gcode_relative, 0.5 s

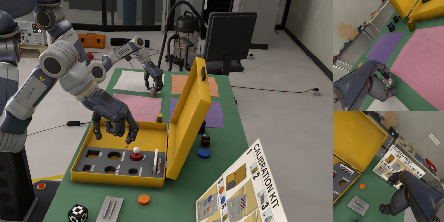R 481 -471 292, 0 0 -100, 100 0 0, 62, tips 15 8 125, 23 85 125, 6 85 125, -10 40 66, -22 39 60. L 519 332 37, 0 0 -100, -86 50 0, 30, tips 15 -24 124, 24 -67 126, 6 -70 125, -10 -40 66, -21 -39 59. Base. Camera 622 -1152 771, -1 87 -50, 100 5 6

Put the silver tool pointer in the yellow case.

T1 G91 G1 X0.0 Y-0.3 Z-0.3 A0.0 B0.0 C0.0 S62.0
T2 G91 G1 X0.0 Y0.0 Z0.0 A0.0 B0.0 C0.0 S23.3
T2 M100 (thumb) -0.3 -4.5 0.1
T2 M100 (index) 0.2 -0.8 -0.2
T2 M100 (middle) -1.0 0.1 0.2
